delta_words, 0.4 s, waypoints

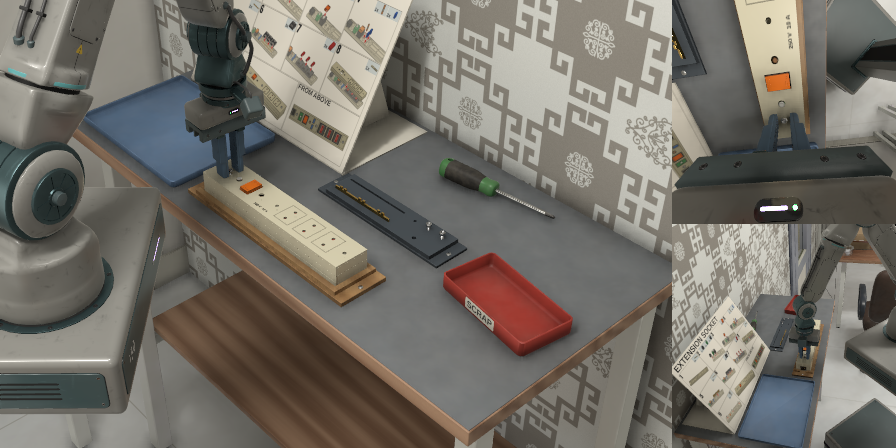R -173 889 1329, 0 100 0, -79 0 -62, 16. Base. Camera 951, -1 60 80, 100 1 0

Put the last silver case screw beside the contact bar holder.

R down 1 near 1 tipaway 0 close 16 B500500500
